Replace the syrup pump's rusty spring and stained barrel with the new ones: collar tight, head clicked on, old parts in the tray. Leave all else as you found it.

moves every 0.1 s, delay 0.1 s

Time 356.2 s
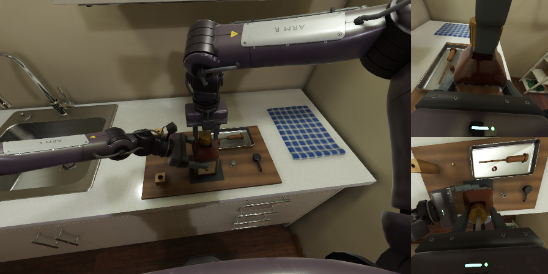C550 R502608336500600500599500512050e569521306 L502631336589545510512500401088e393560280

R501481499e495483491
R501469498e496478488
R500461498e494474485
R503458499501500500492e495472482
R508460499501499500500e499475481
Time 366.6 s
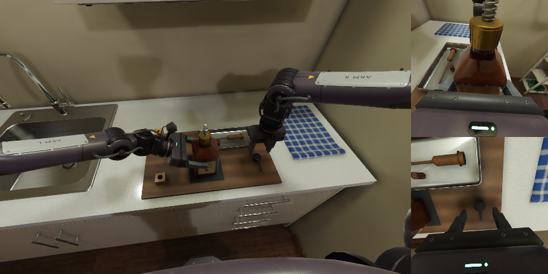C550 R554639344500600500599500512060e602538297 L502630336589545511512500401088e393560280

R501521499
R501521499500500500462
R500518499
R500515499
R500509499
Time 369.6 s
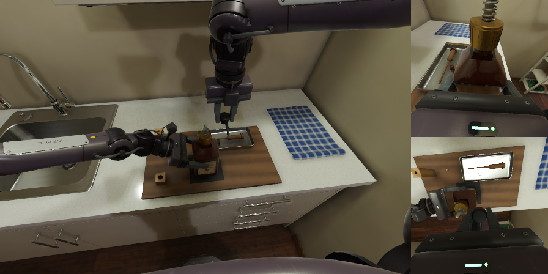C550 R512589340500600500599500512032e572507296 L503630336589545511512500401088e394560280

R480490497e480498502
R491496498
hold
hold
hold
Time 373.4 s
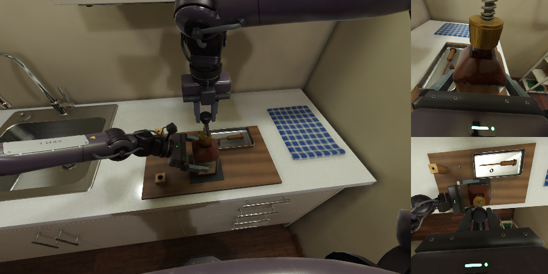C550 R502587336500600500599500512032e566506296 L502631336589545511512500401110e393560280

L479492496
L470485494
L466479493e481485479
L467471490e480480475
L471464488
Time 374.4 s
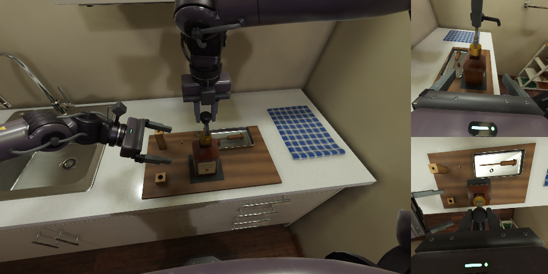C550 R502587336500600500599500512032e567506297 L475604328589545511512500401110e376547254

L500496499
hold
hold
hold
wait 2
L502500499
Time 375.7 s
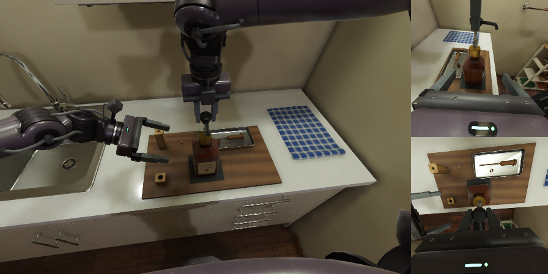C550 R502588336500600500599500512032e566507297 L475603328589545511512500401110e376547254

R502518499
R502516499
R501513499e497505504
R502512498e497504503
R502513498
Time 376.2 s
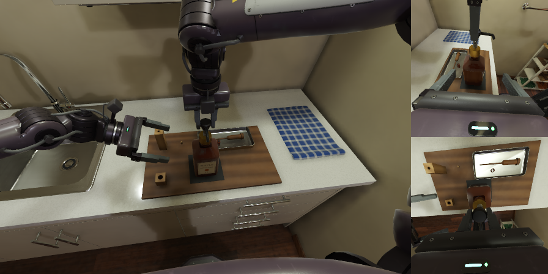C550 R502594337500600501599500512032e567509300 L475603328589545511512500401110e376547254

hold
hold
hold
hold
R502507498
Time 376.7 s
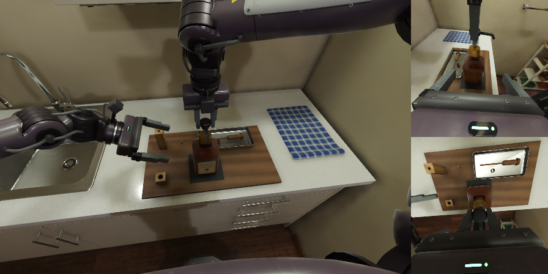C550 R502594337499600500599500512032e567509300 L475603328589545511512500401110e376547255

R502502498499500499528
R502501498
R502501498500500500500
hold
hold
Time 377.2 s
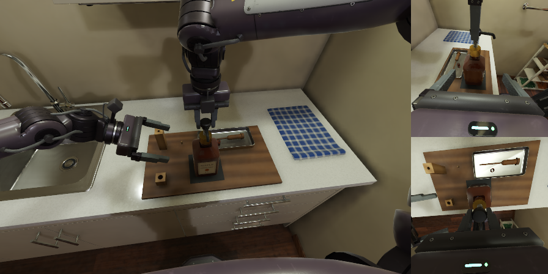C550 R502594336500600500599500512040e567509299 L475603328589545511512500401110e376547254

hold
R501499499
hold
R501497498
R502487498
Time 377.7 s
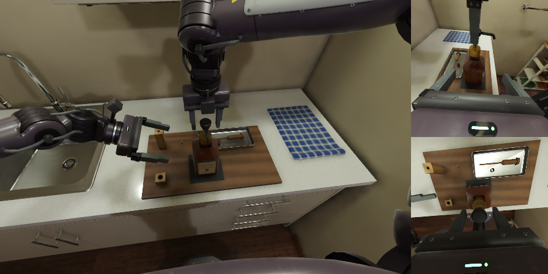C550 R502593336500600500599500512060e567509299 L475603328589545511512500401110e376547253

R504476498e498489491
R512470494e505480482
R523469488e515479478
R536474481e529486478
R545480478e536489474
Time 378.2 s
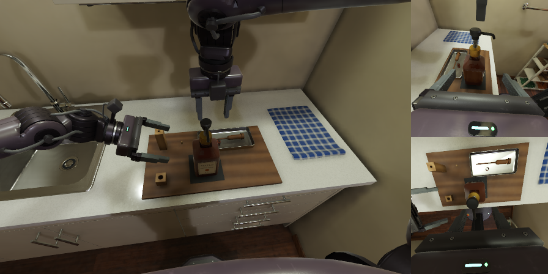C550 R512579331500600500599500512060e575500289 L475603327589545511512500401110e376547253

R547484478e536489470
R543485479e532493472
R533489483
R522493488
R511496494
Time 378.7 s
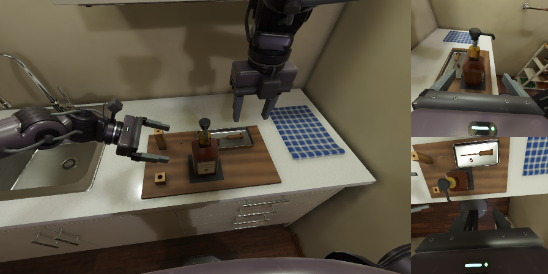C550 R530572322500600500599500512060e591498276 L475603328589545511512500401110e375547254

hold
hold
hold
hold
hold
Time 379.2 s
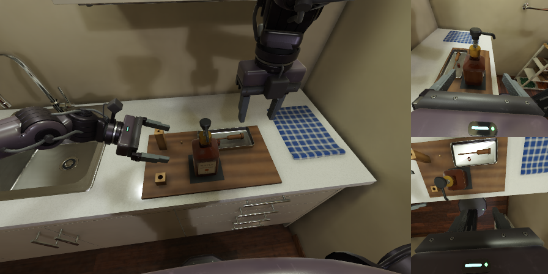C550 R531572322500600500599500512060e592498275 L475603328589545511512500401110e376547254

hold
hold
hold
hold
hold
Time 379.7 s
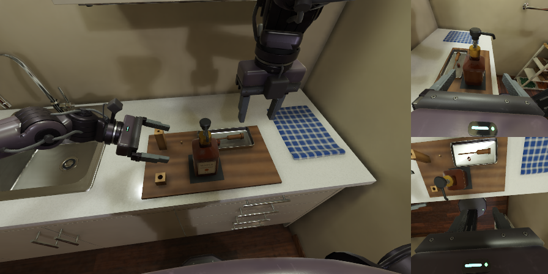C550 R531572322500600500599500512060e592498275 L475603328589545511512500401110e376547254

done
